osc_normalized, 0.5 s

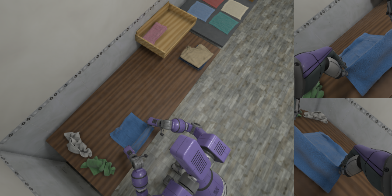R 522 -124 97, 17 4 -98, 96 22 18, 0, tips 15 39 125, 20 55 127, 4 52 125, -12 47 122. L 522 145 97, 17 -4 -99, -96 21 -17, 0, tips 17 -38 125, 24 -53 126, 5 -53 126, -13 -47 121. Base. Camera 311 231 1583, 24 -33 -91, -79 -62 2

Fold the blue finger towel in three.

[0.190, -0.001, -0.149, 0.003, -0.043, -0.050, 1.00, 0.000, 0.000, 0.000, 0.000, 0.000, 0.000, 0.000, 0.000, 0.000, 0.000, 0.000, 0.000, 0.187, -0.001, -0.150, -0.016, -0.044, 0.052, 1.00, 0.000, 0.000, 0.000, 0.000, 0.000, 0.000, 0.000, 0.000, 0.000, 0.000, 0.000, 0.000, 0.000, 0.000, 0.000]
